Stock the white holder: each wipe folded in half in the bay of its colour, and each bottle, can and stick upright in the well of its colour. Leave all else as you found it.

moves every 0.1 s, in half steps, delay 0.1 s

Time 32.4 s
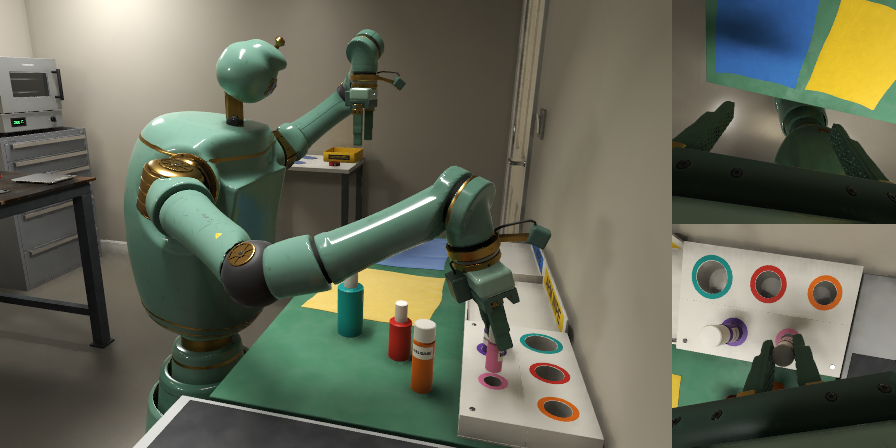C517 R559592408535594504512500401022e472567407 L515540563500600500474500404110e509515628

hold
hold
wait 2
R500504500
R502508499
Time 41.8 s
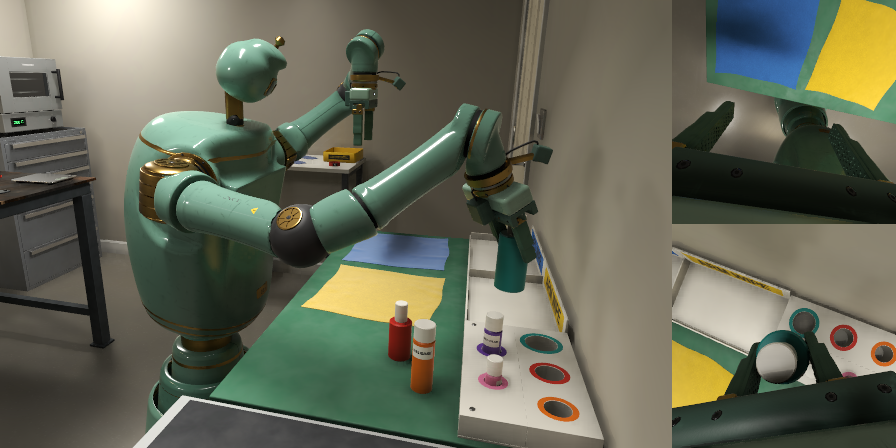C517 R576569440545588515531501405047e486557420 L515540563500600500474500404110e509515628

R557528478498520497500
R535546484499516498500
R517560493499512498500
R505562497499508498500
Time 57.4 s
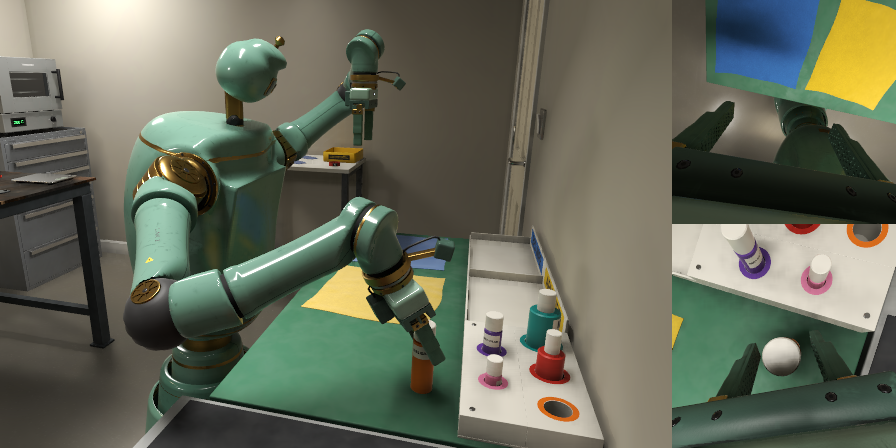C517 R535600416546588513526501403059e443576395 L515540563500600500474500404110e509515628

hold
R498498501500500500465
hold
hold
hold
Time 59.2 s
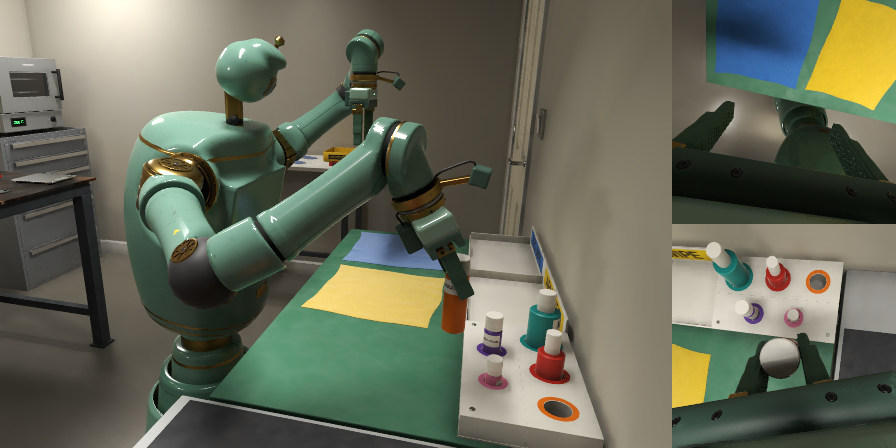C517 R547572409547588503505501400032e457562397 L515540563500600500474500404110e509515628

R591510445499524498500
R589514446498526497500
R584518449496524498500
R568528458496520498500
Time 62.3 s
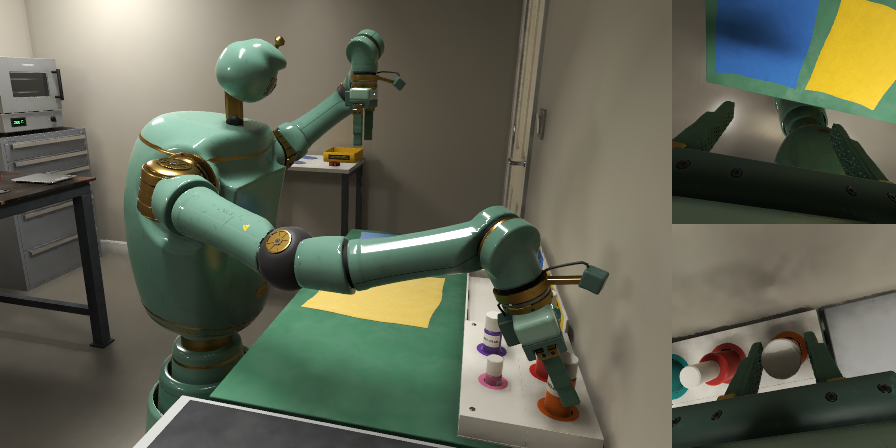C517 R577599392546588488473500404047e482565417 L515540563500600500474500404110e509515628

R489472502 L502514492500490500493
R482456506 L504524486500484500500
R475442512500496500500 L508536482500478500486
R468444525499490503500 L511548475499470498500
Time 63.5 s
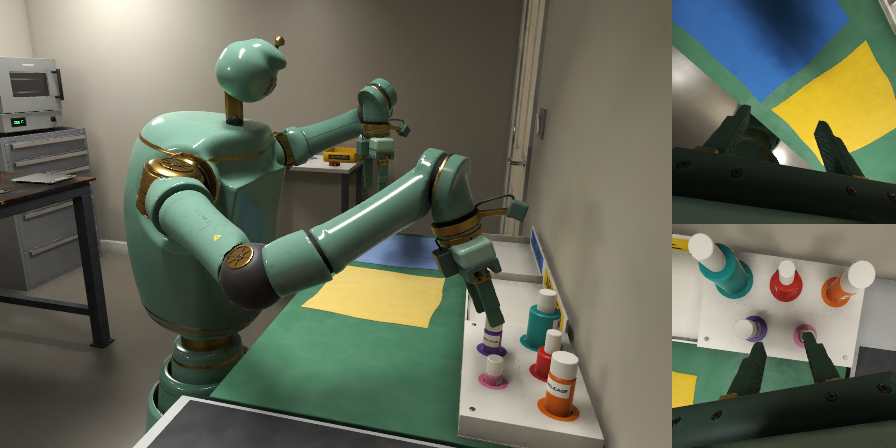C517 R556586419538593497512492401044e471567407 L522570547499600500536500407068e523530619

R454512576496466514500 L513554471499464498493
R455512577496466514500 L513554471499464498500
R453510578495466512500 L512556470499466498493
R453510578495466512500 L513556471500466500500
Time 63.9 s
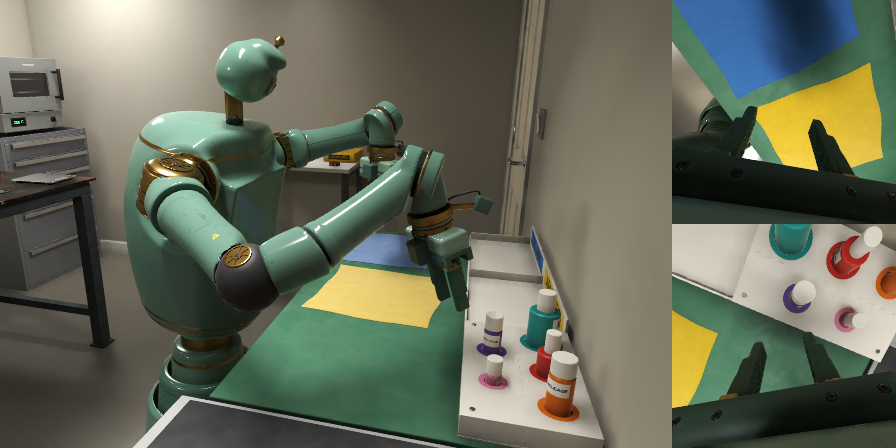C517 R546588435530595502537490408044e470568406 L526582541500600500560501420054e527537613

R453510578495466515497 L513556471498464501493
R453510578495464515497 L513558471497464499500
R453510578495466512500 L513556471499464498495
R452508577495466512500 L513554471499466498500
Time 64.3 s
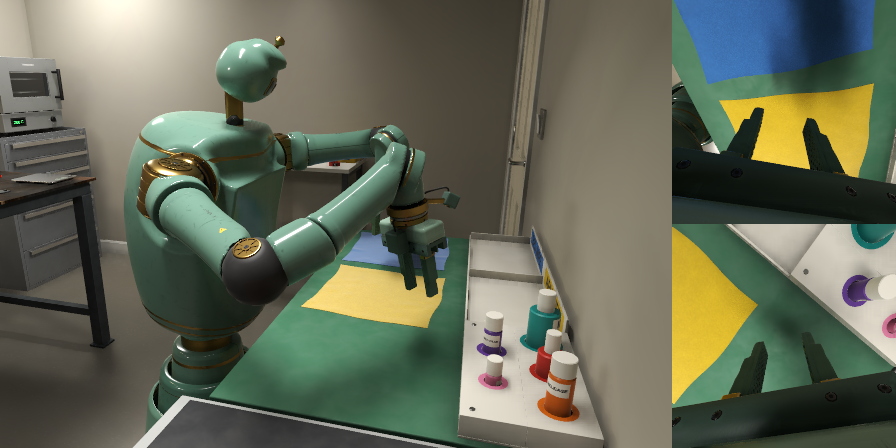C517 R536591452521598503561490421041e472566407 L529595534499600500579500439042e531546607

R454508576496466514500 L513552471499468498500
R454510576496466514500e528496525 L511548475500470500500
R454510576495466512500e530498529 L510538481500474500500
R454514573495466512500e531498530 L506526487499482498500
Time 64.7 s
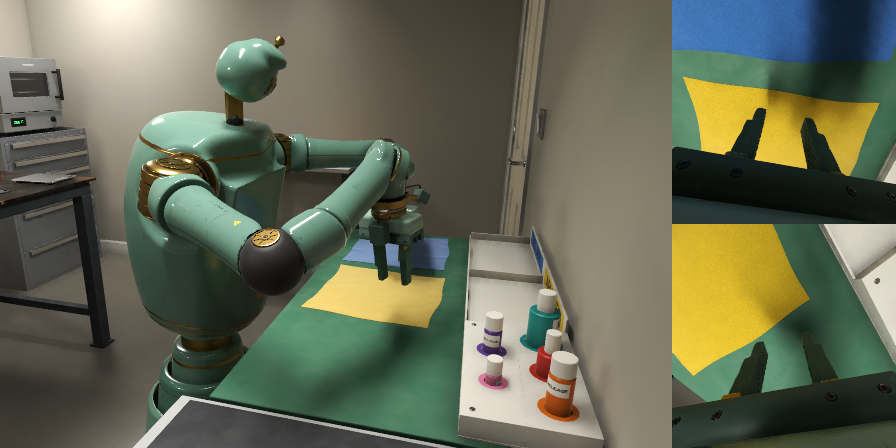C517 R526593468511599503579493439041e477564411 L532606528499600500592501460042e532554601

R458522564495470512500e530504531 L502516492499490498497
R470536548496474509500e521522527 L501506497500496500497
R478550534498476508500e511536523
R487554517497482506500e500542516
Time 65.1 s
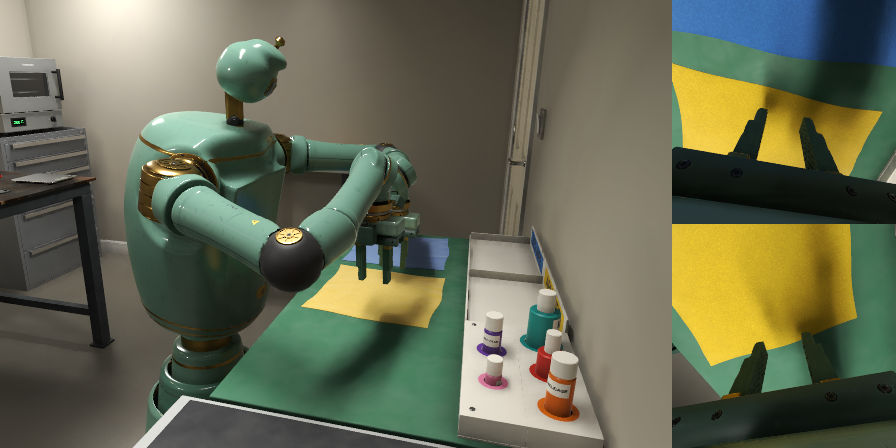C517 R518600480503600501591497459041e483566418 L533609527500600500594501466039e533557599

R493548504498488504500e494542510
R497534499
R500520500500498500500
R498508501500498500500
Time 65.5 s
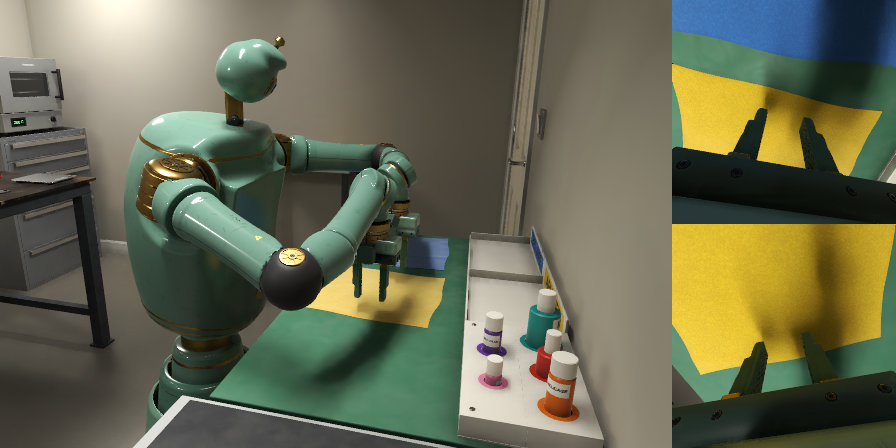C517 R517609482501600500594499466041e483574420 L533609527500600500594500466039e533557599

hold
hold
hold
R497502499 L496502500
R493508500501500502500 L490508499
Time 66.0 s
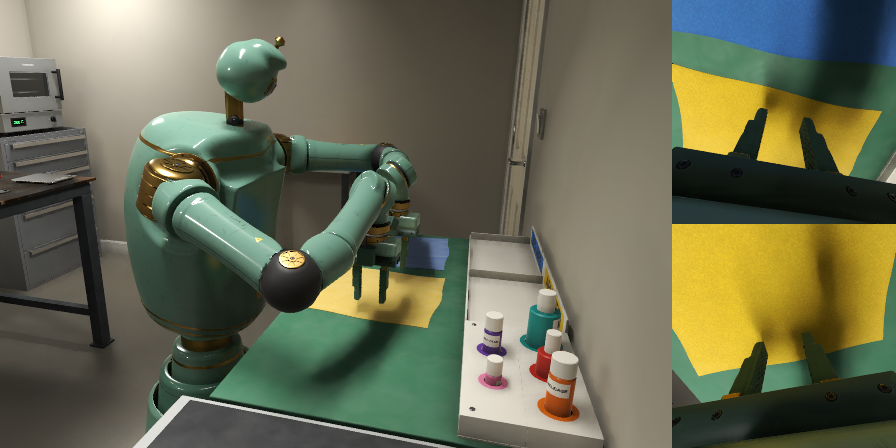C517 R517610482501600500594499466041e482575420 L533609527500600500594500466039e533557599

R493512500 L490512499
R496512500 L496512500
R498512501 L498512501
R498512501 L498512501
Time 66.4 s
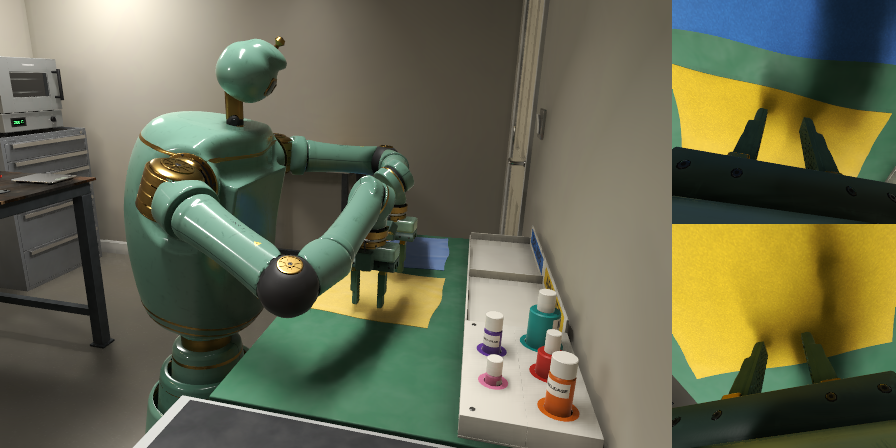C517 R516613482500600500594500466041e481577420 L531612527500600500594500466039e533558599

R498512501 L498512501
R498512501 L498514501
R500512500 L500514500
R499512498 L500512500
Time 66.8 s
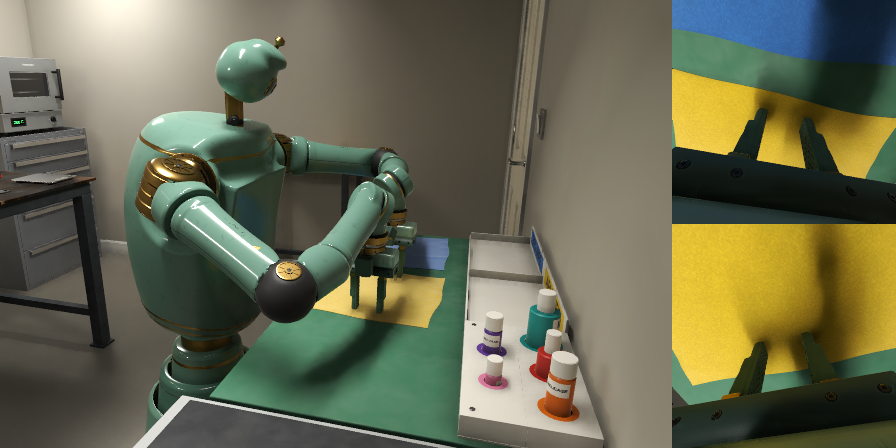C517 R515615482500600500594500466041e480579420 L531615527500600500594501466039e532560599

R499516498500500500497 L500514500
L500516500
hold
hold
hold
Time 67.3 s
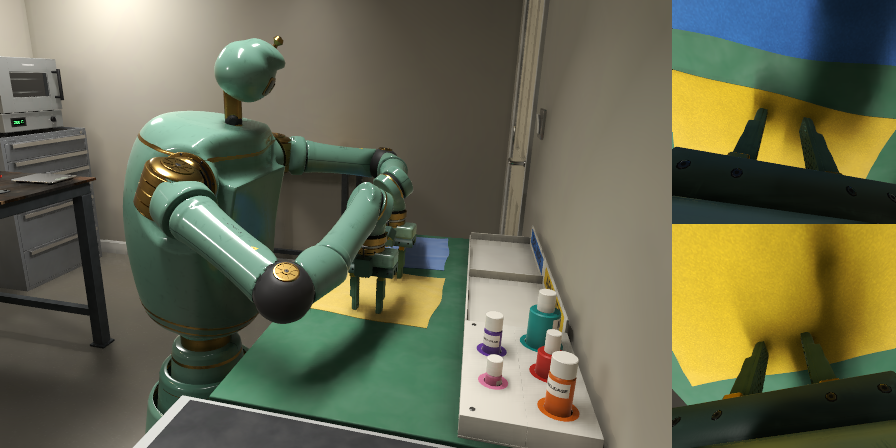C517 R515615482500600501594500466039e480580420 L531615527500600500594500466039e532561599

hold
R502516499498500501490 L500516500500500500490
R502516499498500501490 L500516500500500500490
R501516497498500501490 L500516500498500501490
R501516497498500501490 L502516499498500501490
R501516497500500500490 L502516499500498500490
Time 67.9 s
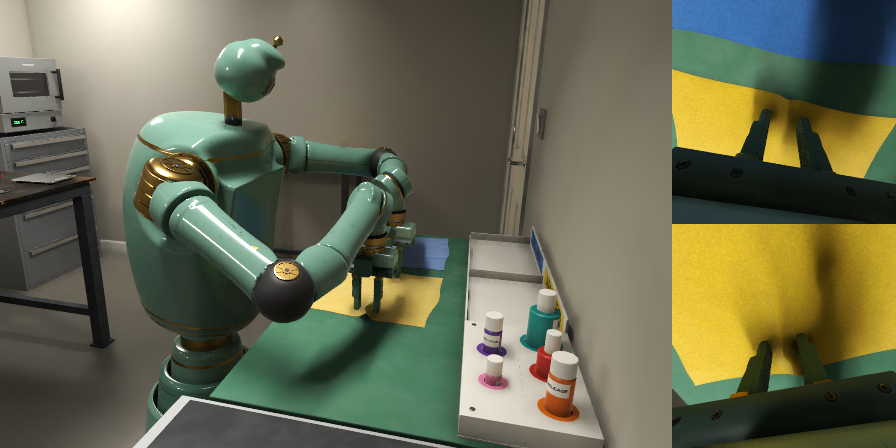C517 R515615482500600500594500467030e480580420 L531615527500600500594500466027e532561599

R501516497500502500490 L502516499500500500490
R502516496498502501490 L502516499500500500491
R503516498498500501492 L504516500500500500493
hold
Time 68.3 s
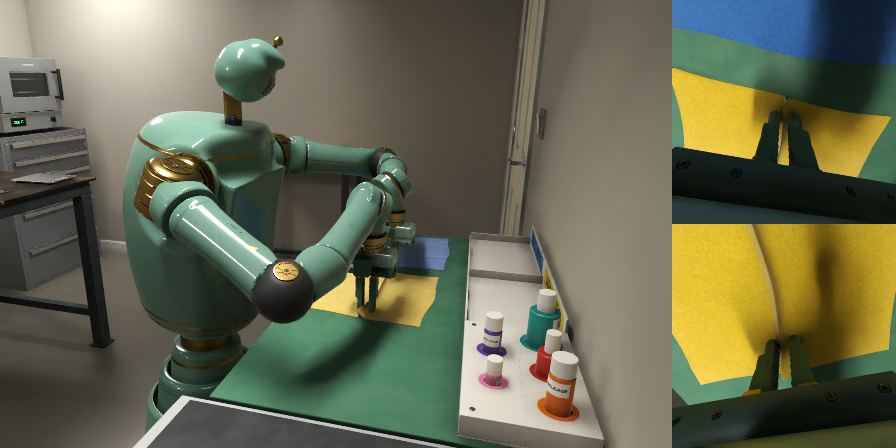C517 R515615482500600500594500466013e480580420 L531615527500600500594500466011e532561599

hold
R502512496 L504512500
R502506496 L504506500
R502502499 L503502501
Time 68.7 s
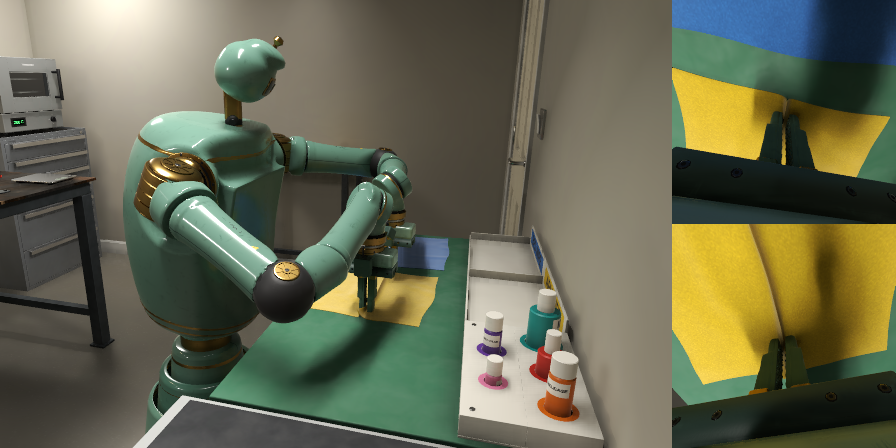C517 R515615482500600500594500467006e480580420 L531615527500600500594500466005e532561599

R502500499 L503500501500500500495
R502496499500500500495 L502496499
R499490498 L500490500
R499484498 L498484501
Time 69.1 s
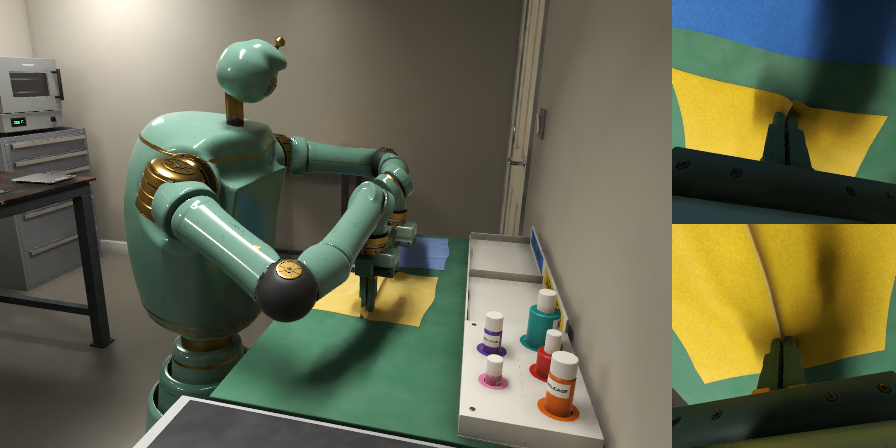C517 R516615482500600500594500466002e481579420 L531615527500600500594500466002e532560599

R500480500 L498480501
R498484501 L500484500
R498492501 L500492500
hold
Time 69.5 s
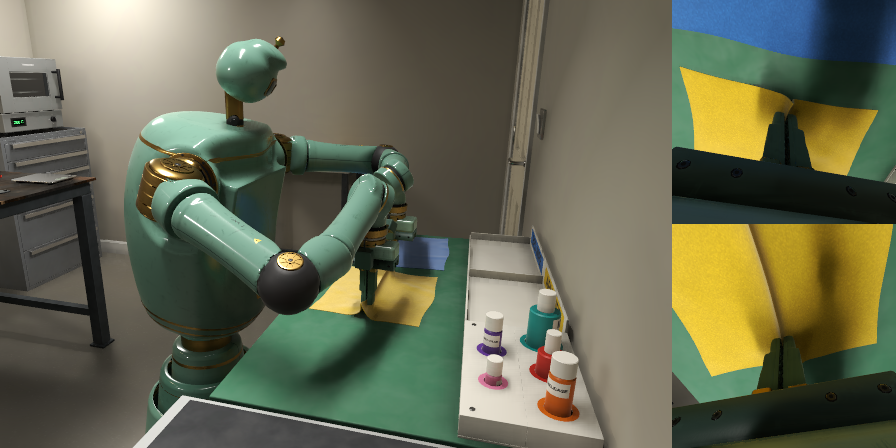C517 R515611482500600500594500466002e482575420 L531611527500600500594500466002e533558599

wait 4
R500502500
hold
hold
hold
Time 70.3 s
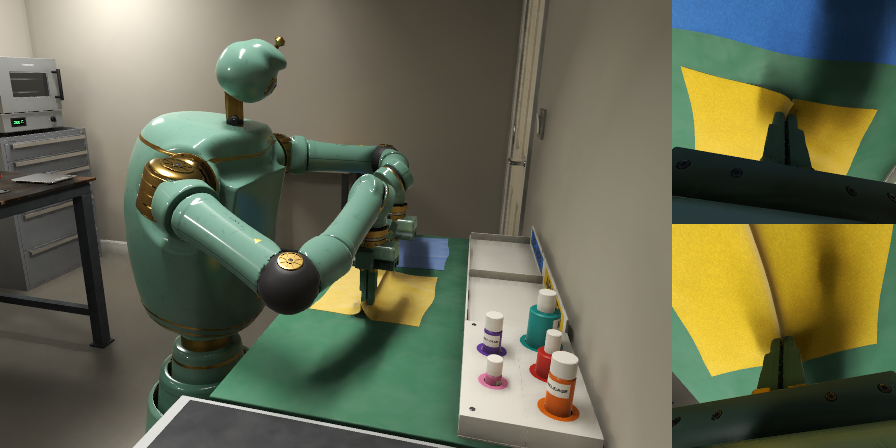C517 R516611482500600500594500466002e482575420 L531611527500600500594500466002e533558599

R498488501 L498488501
R498474501 L500474500
R503454501499500498500e512464500 L502454499499500498500
R507436500e514450501 L506438499498500497500
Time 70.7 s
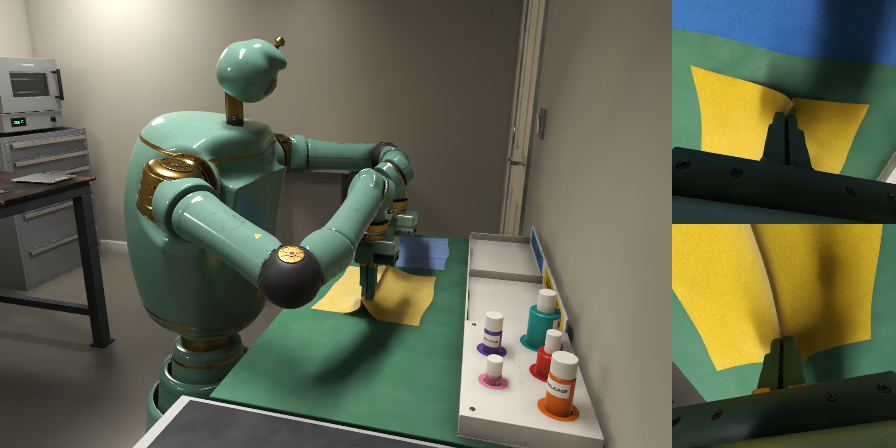C517 R516608482500600500594500467002e482573419 L531607527500600500594500466002e533556599

R515420498497500495500e517434502 L516422495499500494500
R526412494497500490500 L525414492497500490500
R538414490495500487500e510418501 L538414490495500487500
R549422488494500482500e507430505 L549424488494498482500
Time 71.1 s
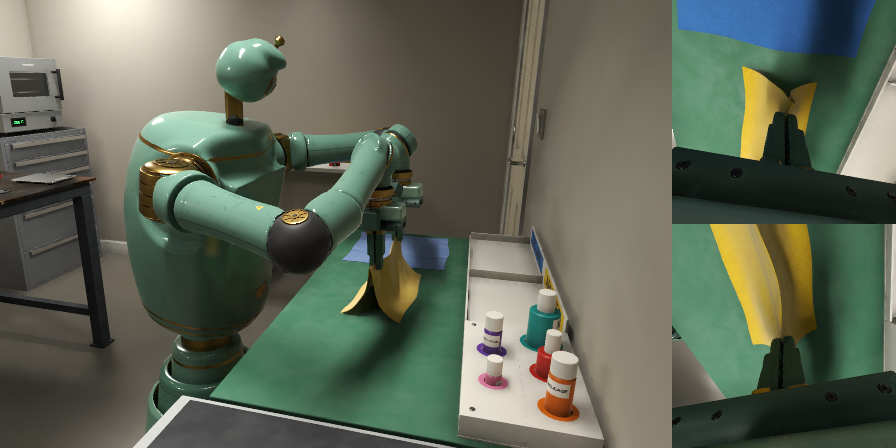C517 R520590481506600498594494467002e486559420 L536590525506600498594494466002e533546599

R563438484493500481500e508460509 L562438483493498481500
R575458477492498479500e511490515 L571458479495498480500
R586478473493498476500e513518518 L584478477494498478500
R592494472493498476500e516540523 L590494476493498476500
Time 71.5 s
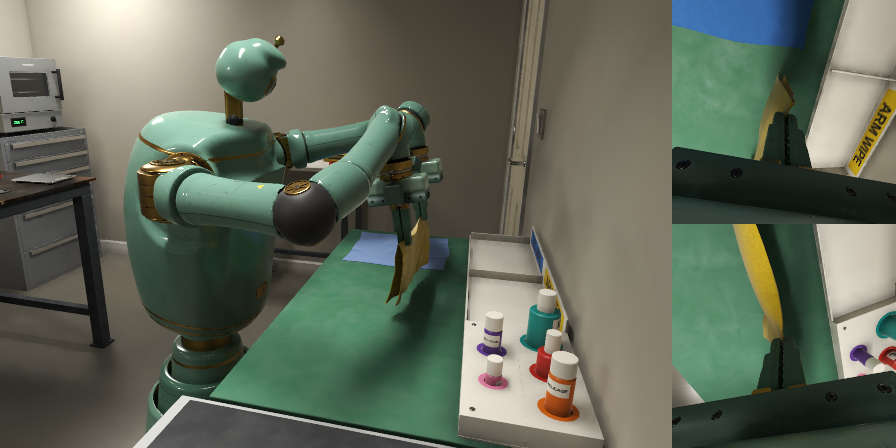C517 R535578477520598493592479468002e488549422 L550578521520598494593479468002e532537596

R597502471490498476500e517552529 L593500473492498475500
R599504470492496475500e518558536 L596502474492498475500
R599502470492496475500e517560541 L595502472492498475500
R598502469492498475500 L593502473492496475500
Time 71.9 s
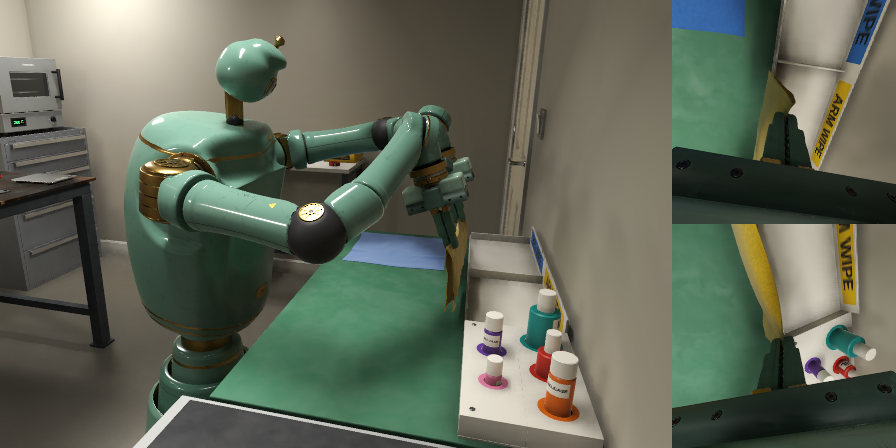C517 R557578471536593489588463472002e492559428 L571578516536593489588462471002e533538591

R598504469490498476500 L593502473493496476500
R599502470489498474500 L595502472492498475500
R599502470491496473500e510514533 L593504473492498475500
R596500470492496475500 L590502476490498476500
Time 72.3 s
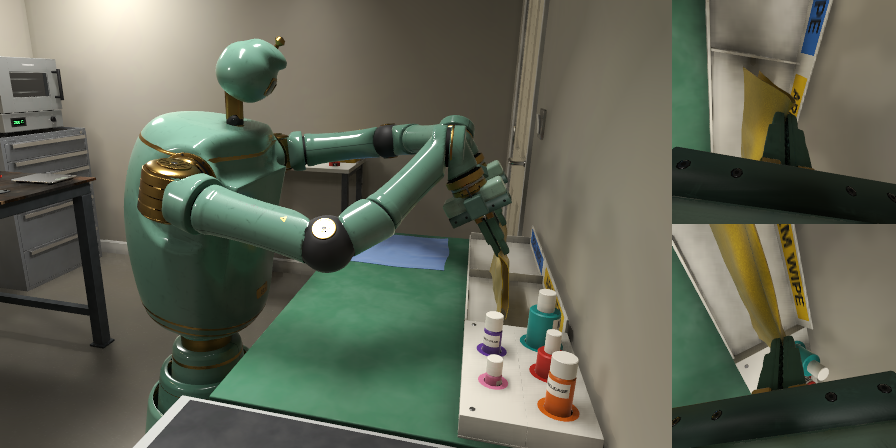C517 R579578464551585485581447476002e495566438 L592578509552584485581446476002e534542584

R585500471493498476500 L582502478492498479500
R572498477492498479500 L571500482495498480500
R551500484495498484500 L550500487496498486500
R532500488496498489500 L531500494497498490500
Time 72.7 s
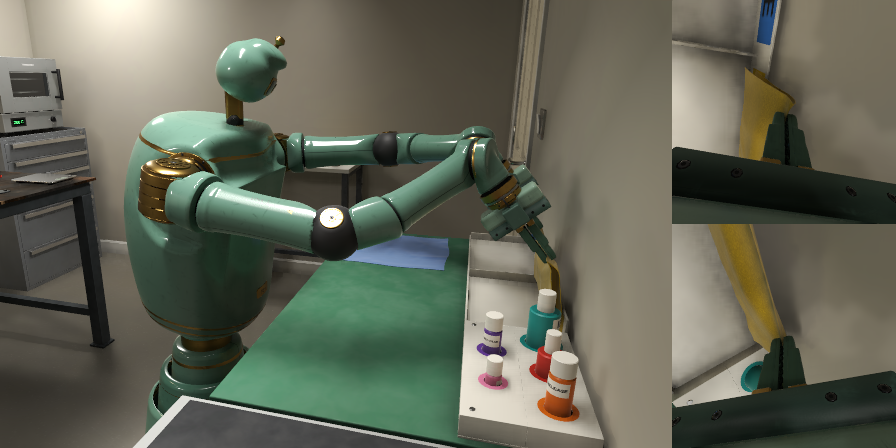C517 R597578459563576482573435480002e498563444 L609578505563576483573434480002e533546574

R515500494 L512500497
hold
hold
hold
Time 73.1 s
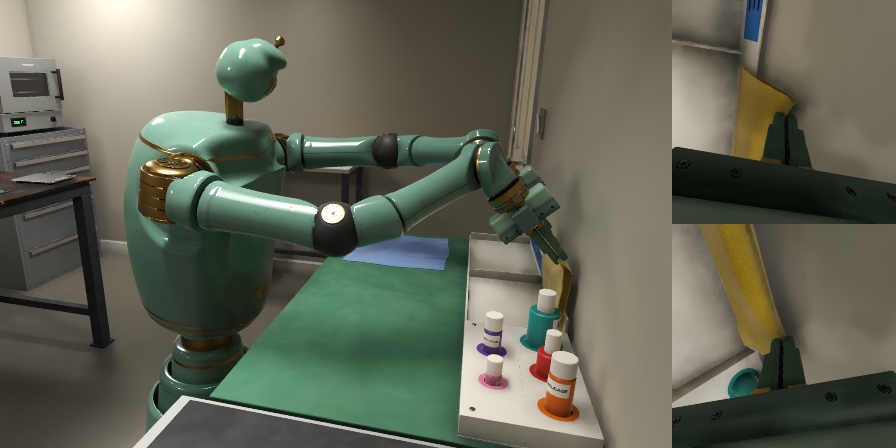C517 R600578458566573482571432481002e499562446 L612578504565573482571432481002e533547571

hold
hold
R497508499 L498508501
R496520500 L496520500
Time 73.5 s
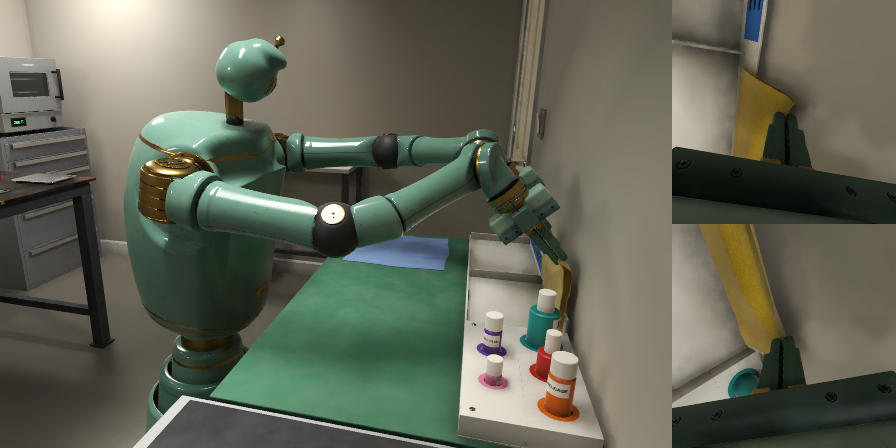C517 R600579458566573482571432481002e499562445 L612578504565573482571432481002e533547572

R488536503501500502500 L488536503501500502500
R476546507501500506500 L476546507502500503500
R462550510503500510500 L462550510502500508500
R451552515504502511500 L451550512503500512500
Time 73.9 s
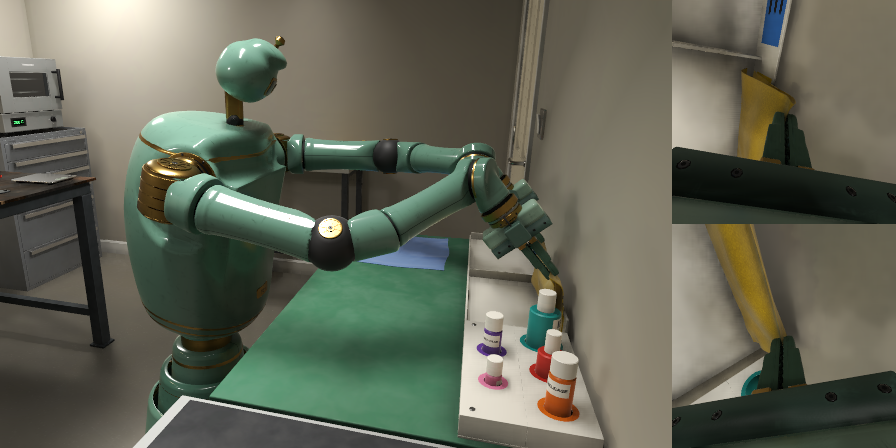C517 R596587459563575482573434481002e497568444 L608587505564575483572434480002e534551574

R448550514503500512500 L448550514504500514500
R446552515504500514500 L445552516504500514500
R445552516505500516500 L444552514504500514500
R446550515504500514500 L445550513505500516500
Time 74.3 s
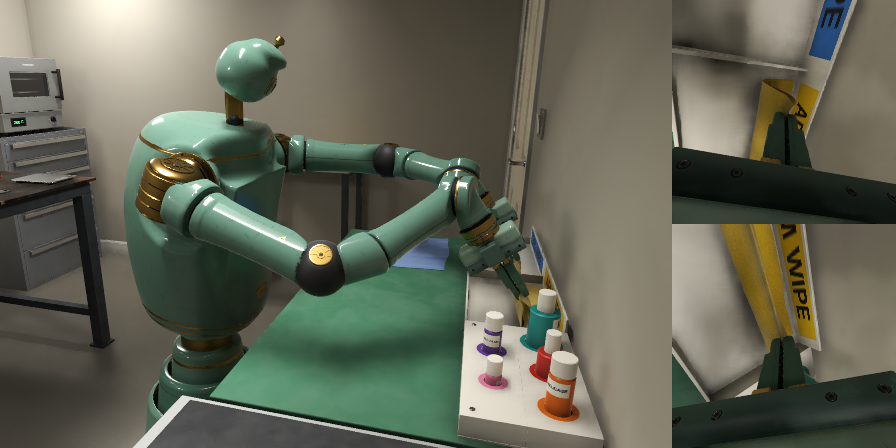C517 R585599462556581485578442478002e493577440 L597599508556581485578442479002e534555581

R446550515504500514500 L448550514504500514500
R451546515504500514500 L451546512503500512500
R463534512502500511500 L462534510503500510500
R476522507501500506500 L476520507502500508500
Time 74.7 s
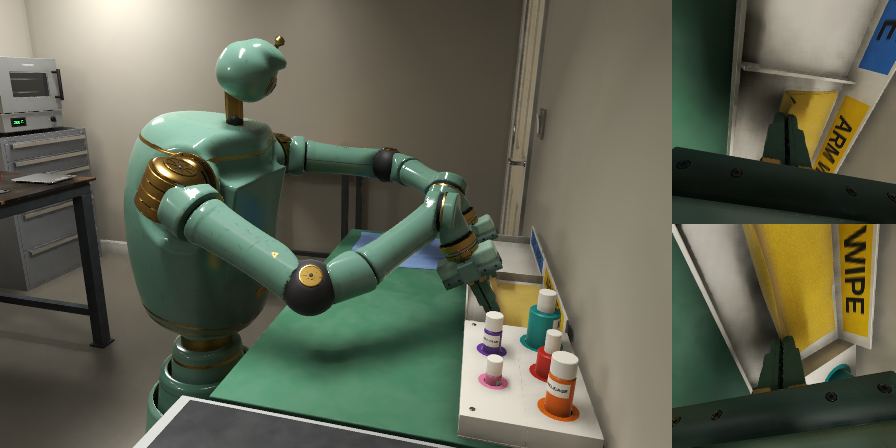C517 R574609465548587487584450477002e488585437 L586609511548587487584450478002e534558585

R488510503 L488508503
R496502500501500502500 L496502500
hold
hold
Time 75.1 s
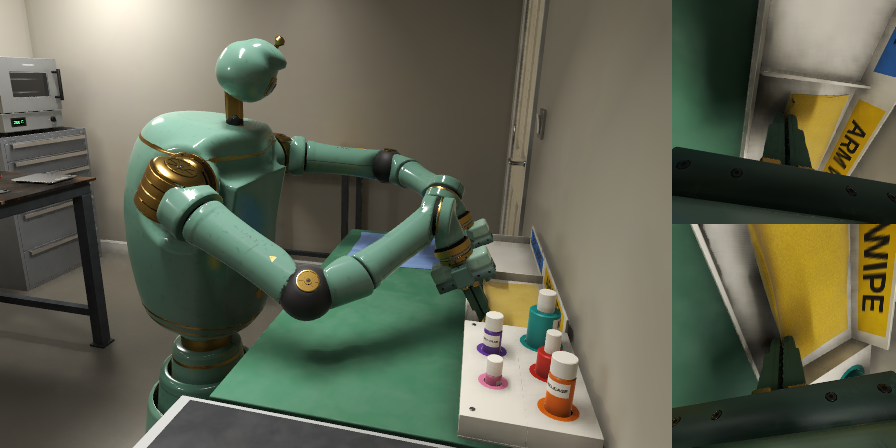C517 R572611466546588487585452477002e487587437 L584611511546588487585452477002e534559586

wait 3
L497496499
hold
L498498501
hold
hold
R498498501500500500510 L498498501500500500510
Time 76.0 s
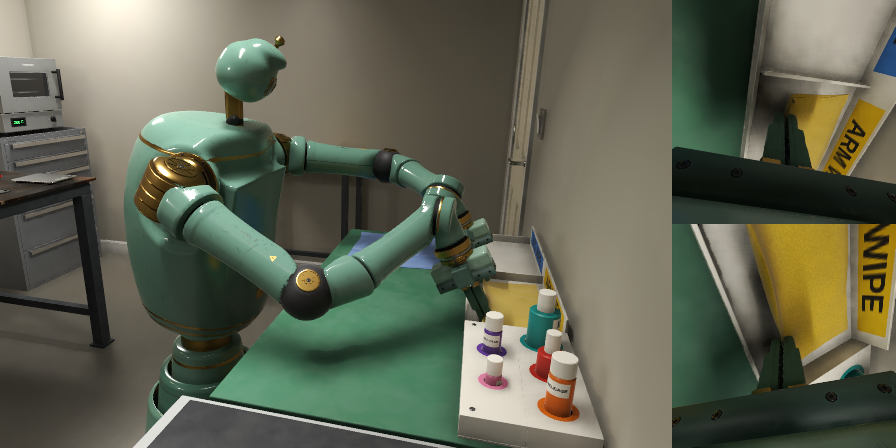C517 R572611466546588487585452477002e487587437 L584611511546588487585452477002e534559586

R498498501500500500505 L498498501500500500505
L500498500500500500505
R498496501500500500506 L498496501
R496490500500500500513 L496490500500500500504
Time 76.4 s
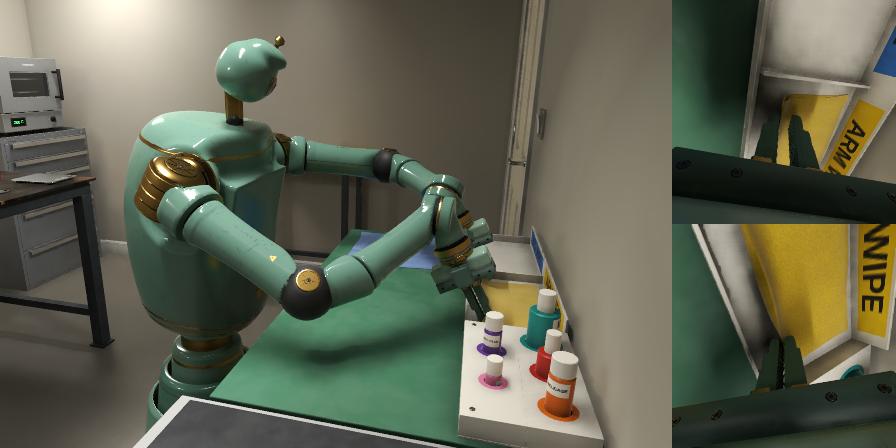C517 R572611466546588487585452477004e487587437 L584611511546588487585452477012e534559586

R488470503 L488472503
R476450507501500502505e507478489 L476452507501500502505
R455440514503500510500 L454440513503500510500
R433440520505500520508 L432440519504500519508
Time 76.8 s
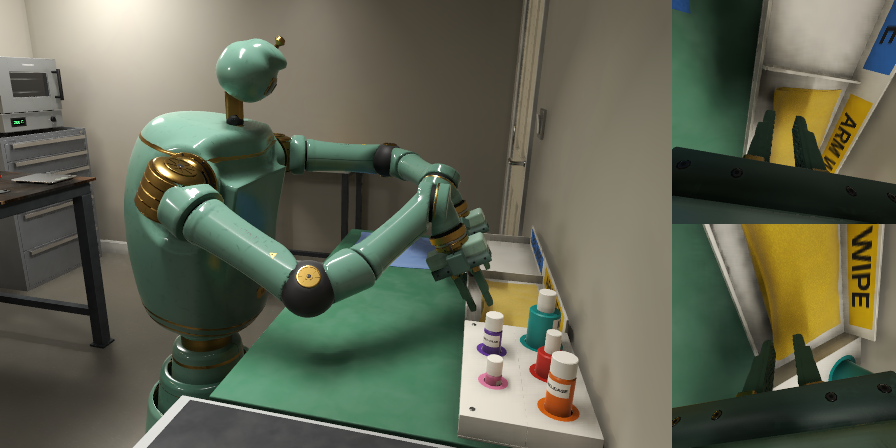C517 R568604467545588488585453477022e488584436 L580604512545589488585454477022e534556588

R417448525506500526500e507448473 L416448523506500526500
R408456528509500532507e505416453 L404456526509500532507
R402460527511502535500e501404451 L401460525510500533500
R405464523508502534503 L407464524510500533503
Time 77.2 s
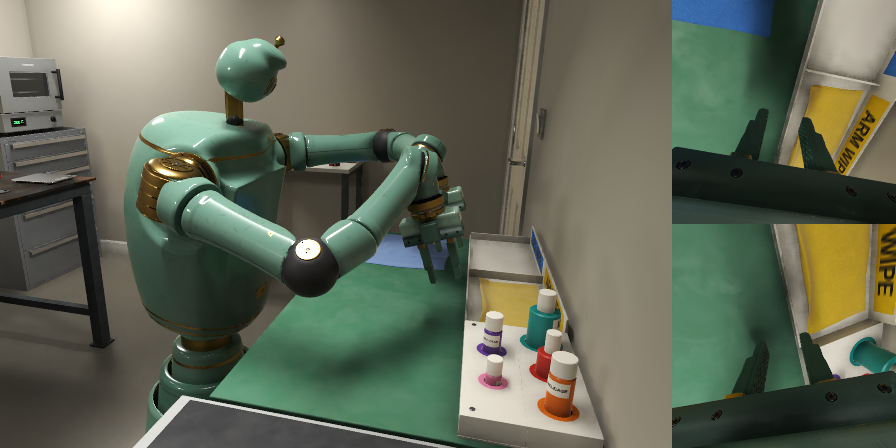C517 R550593472527596493593472475037e489573429 L561593517527596492593472475037e534546592

R428472519507500528500 L428472519509500527500
R452480514507500519500 L452480514506500518500
R475490508504500511500 L476490507502500511500
hold
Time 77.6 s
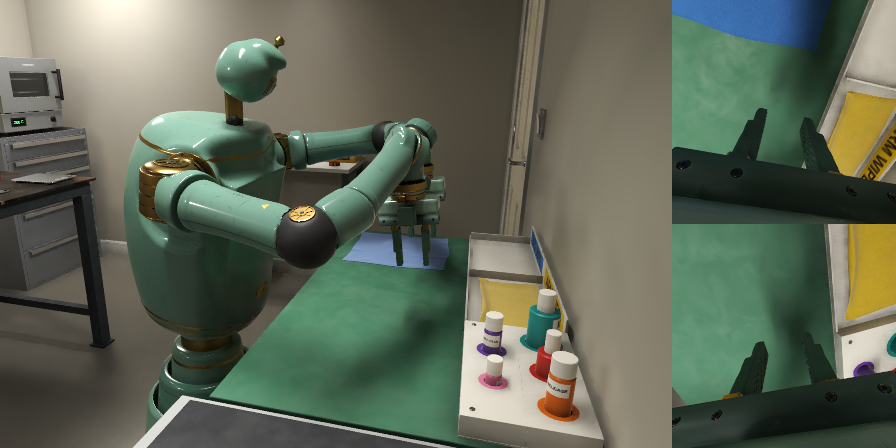C517 R536588476511599497596489474040e488559423 L548588521511599497596489474040e533541594

hold
hold
hold
B500505500
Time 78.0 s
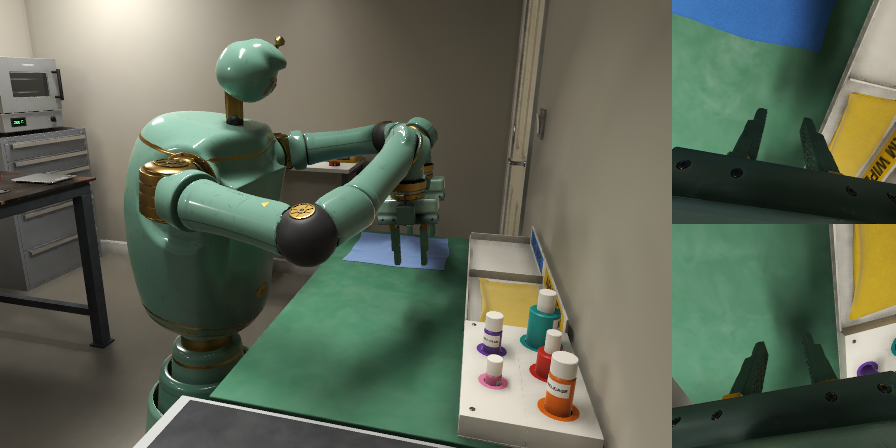C517 R535588476509600497596490474040e488558423 L548588521509600497596490474040e533541594

B501515500
B502526500
B503537500
B503545500
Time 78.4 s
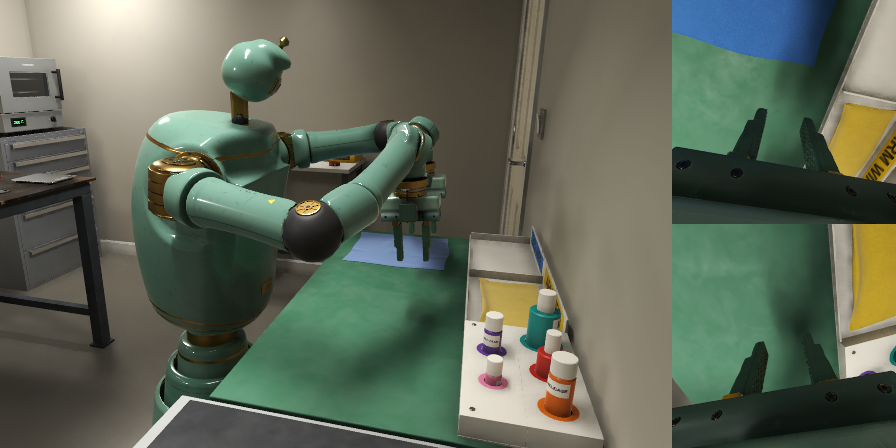C517 R538588483509600497596490474040e490558429 L550588529509600497596490474040e535541600

B503552499
B504557499
B504560500
B504562500
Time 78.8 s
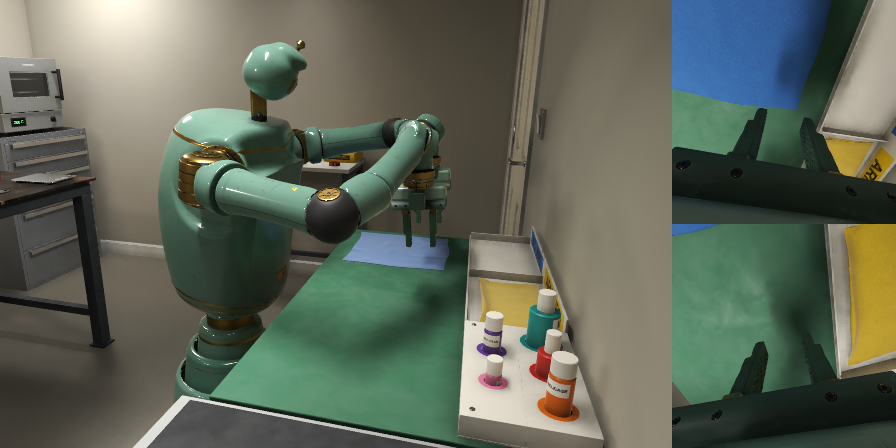C517 R546588506510600497596490474040e497558450 L558588551509600497596490474040e542541621

B504560500
B504557500
B504551500
B503543500
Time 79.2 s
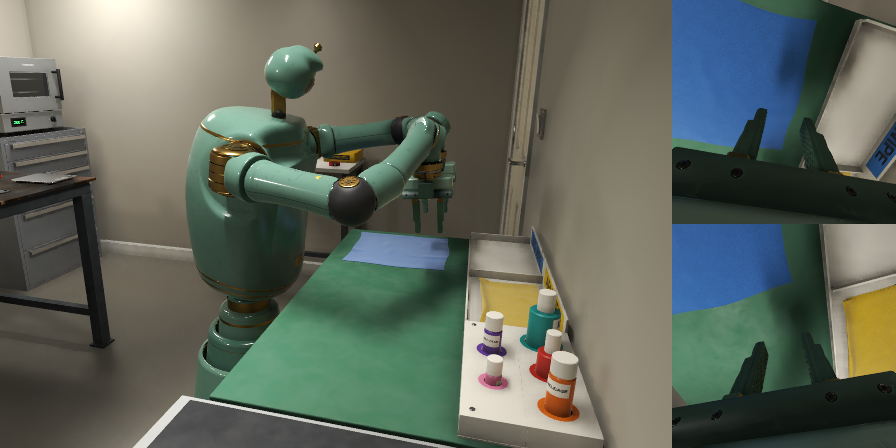C517 R554588530509600497596490474040e506558474 L567588576509600497596490474040e551541646

B502533500
B502522500
B501511500
hold
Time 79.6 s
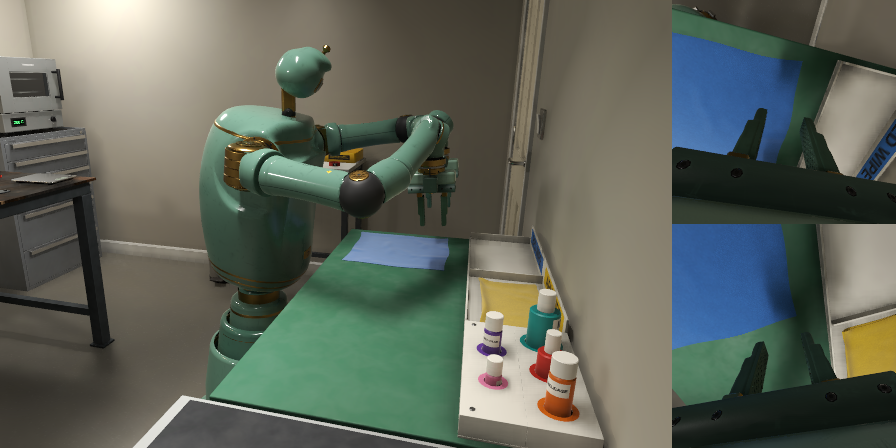C517 R559588543509600497596490474040e511558489 L571588588509600497596490474040e556541660

hold
L497498499
hold
hold
